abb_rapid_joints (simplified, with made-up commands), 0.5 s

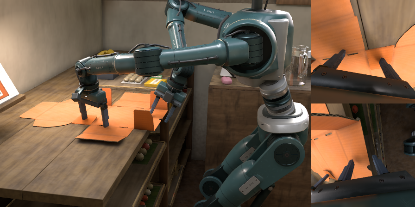R joints 108 -8 -126 113 68 -61 39, 361 43 11, 43 0 -90, -90 1 -43, 56. L joints 85 28 -99 61 102 -75 -86, 575 172 18, -5 -18 -98, 90 -44 4, 102. Torso joints 318. Base. Camera 32 1606 552, 21 -93 -30, -98 -22 1
T_ROB_R: MoveAbsJ [108.3,-7.7,-126.1,112.8,68.0,-61.2,39.0], v10, fine, tool0;
T_ROB_R: g_MoveTo 55.6;
T_ROB_L: MoveAbsJ [84.7,27.7,-99.0,61.0,102.4,-74.5,-85.6], v10, fine, tool0;
T_ROB_L: g_MoveTo 101.7;
Set_torso [318.2];
Set_base [0.0,0.0,0.0];

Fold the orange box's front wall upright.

T_ROB_R: MoveAbsJ [112.0,-3.5,-123.0,110.0,78.5,-58.9,27.1], v80, fine, tool0;
T_ROB_L: MoveAbsJ [83.3,26.4,-99.4,58.4,102.6,-74.5,-87.0], v30, fine, tool0;
T_ROB_L: g_MoveTo 102.2;
Set_torso [316.7];
Set_base [0.1,0.1,0.0];
